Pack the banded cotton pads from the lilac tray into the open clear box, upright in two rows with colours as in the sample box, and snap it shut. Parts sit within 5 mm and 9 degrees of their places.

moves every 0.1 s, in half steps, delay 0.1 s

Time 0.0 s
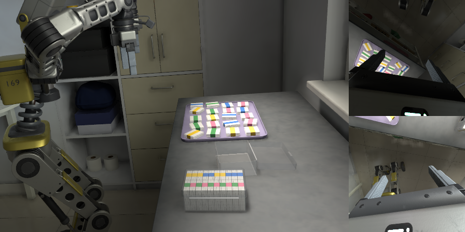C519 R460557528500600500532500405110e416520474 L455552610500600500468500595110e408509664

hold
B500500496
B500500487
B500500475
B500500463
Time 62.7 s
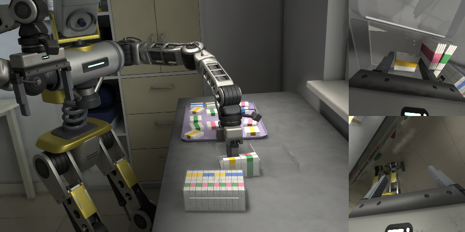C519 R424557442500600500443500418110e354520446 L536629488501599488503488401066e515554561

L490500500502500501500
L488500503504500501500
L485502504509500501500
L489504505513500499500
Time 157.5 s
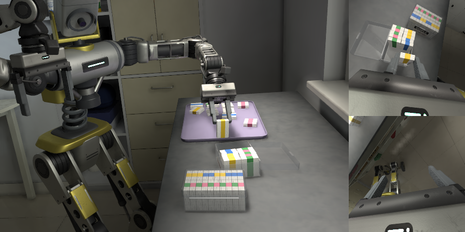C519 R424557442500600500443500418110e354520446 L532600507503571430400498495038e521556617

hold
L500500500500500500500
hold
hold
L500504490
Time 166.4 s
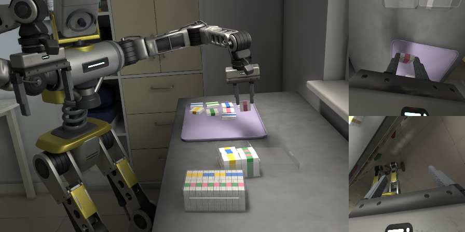C519 R424557442500600500443500418110e354520446 L556596539507600502401507514038e523541604

L485502452465494504500
L485504450464494506500e499512519
L483504448462494505500
L482506450462492505500
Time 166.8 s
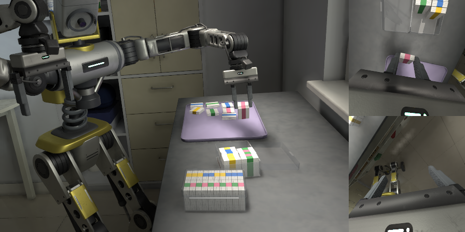C519 R424557442500600500443500418110e354520446 L551597527504596472400506506038e523544610

L483506448464494506500
L483508448465494504500
L481510447463494503500
L482508450462494505500
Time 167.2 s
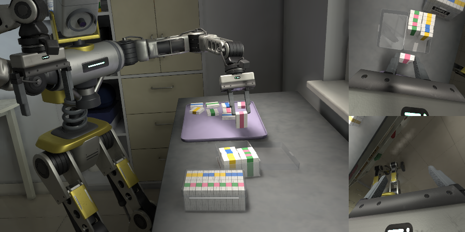C519 R424557442500600500443500418110e354520446 L547599515503584447400503500038e522550613

L485508455467494505500
L486508461472496505500
L491506474482498502500
L495502489490498500500
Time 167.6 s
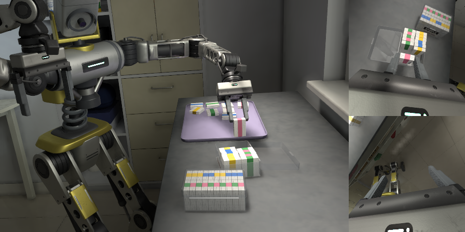C519 R424557442500600500443500418110e354520446 L545600508502573431400500497038e522555614

hold
L500500500
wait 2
L501504491
L501510481
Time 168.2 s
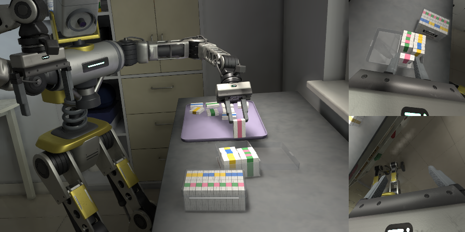C519 R424557442500600500443500418110e354520446 L545600507503571429400500496038e522556614

L501518468503500500500
L502524460
L502530457
L501536464
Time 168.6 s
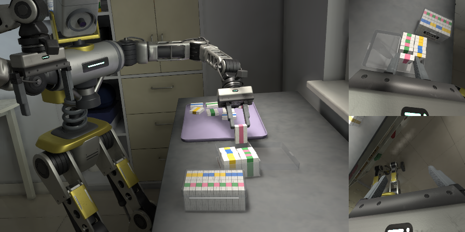C519 R424557442500600500443500418110e354520446 L545605499503572430400500496038e523558605

L503538472
L502534480
L501524486
L500512493
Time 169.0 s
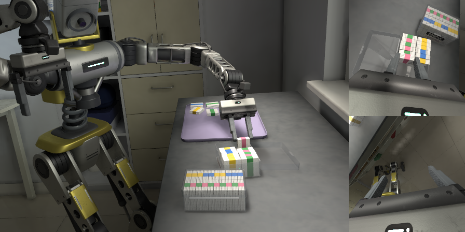C519 R424557442500600500443500418110e354520446 L545612493503571430400500496038e524562600

L500504497
hold
hold
L500500500500500500521
hold
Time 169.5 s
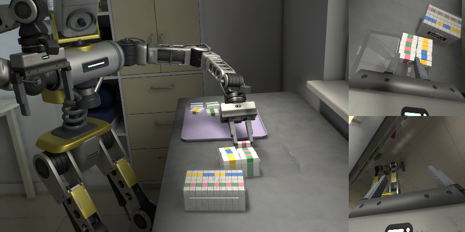C519 R424557442500600500443500418110e354520446 L545613493503571430400500496038e524562599

hold
hold
L500494500e502490497
L500482500
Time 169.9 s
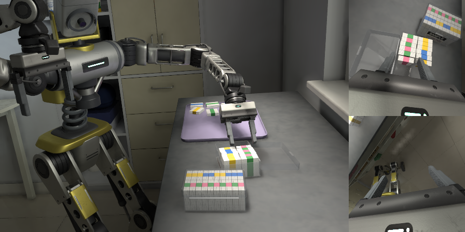C519 R424557442500600500443500418110e354520446 L545613493503571430400500496059e524561599

L499470512502502497500
L496462534507508493500
L495466558514514488500
L494482577519518484500
